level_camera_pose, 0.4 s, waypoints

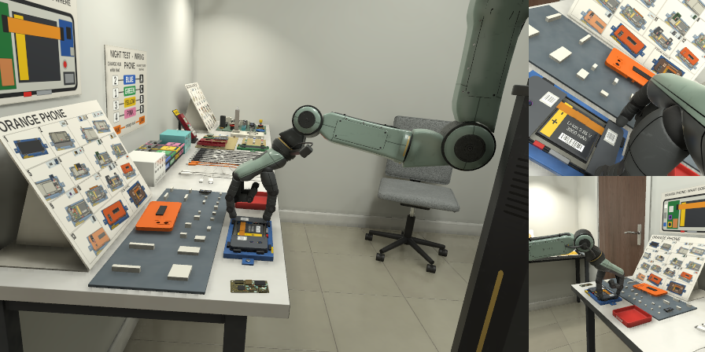R -8 337 852, 0 100 -7, -100 0 -1, 40, tips 19 15 149, 19 98 150, 8 52 89, -13 48 79. Base. Camera 376, 2 27 96, 100 -8 0
R498584463500600493400500499040t500500500i500500500m500500500r500500500 B500500500

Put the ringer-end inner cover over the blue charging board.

R498582463500600493400500499040i500499500m500500501r500500501
